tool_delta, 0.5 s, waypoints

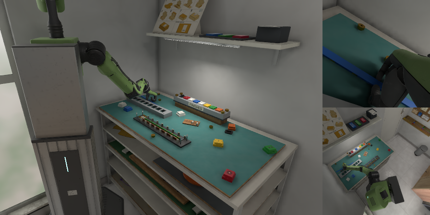R -75 656 1614, -3 100 5, 83 0 56, 3, tips 18 33 106, 18 60 107, 6 43 67, -10 41 59. Base. Camera 1483, 1 40 92, 100 -1 0

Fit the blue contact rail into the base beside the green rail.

R501498468500500500497t500507497i502491497m500501496r500502497 B500500500
